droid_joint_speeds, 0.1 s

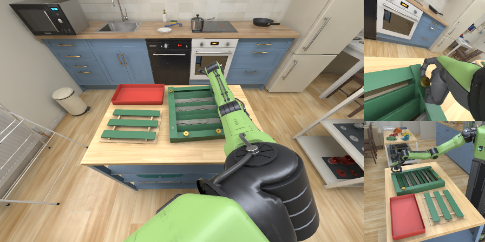R joints 43 42 52 -79 53, 552 -625 51, 0 0 -100, 20 -98 0, 8, tips 3 31 106, 31 63 108, 6 44 73, -10 41 65. Torso joints 686. Base. Head -35 52. Camera 112 -44 585, 51 -35 -79, -57 -82 0

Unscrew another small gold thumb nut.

[0.00, 0.00, 0.00, 0.00, 0.00, 0.86, 0.055, -0.017, -0.001, -0.048, 0.017, 0.000, 0.000, 0.000, 0.000, 0.000, 0.000, 0.000, 0.000, 0.000, 0.000, 0.00, 0.00, 0.00]
